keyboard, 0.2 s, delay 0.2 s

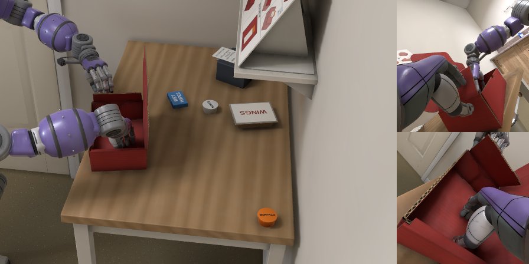R -170 1094 1267, 21 98 3, -8 -2 100, 45, tips 14 17 124, 21 76 125, 4 77 125, -13 78 122. L -254 1018 1436, 35 65 -67, -29 76 59, 44, tips 15 -17 124, 21 -75 125, 4 -77 125, -12 -78 122. Base. Camera 1892, 3 63 78, 100 -4 0

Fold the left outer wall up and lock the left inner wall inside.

R> z10 L> d8 f4 s5 i8 e3 z2
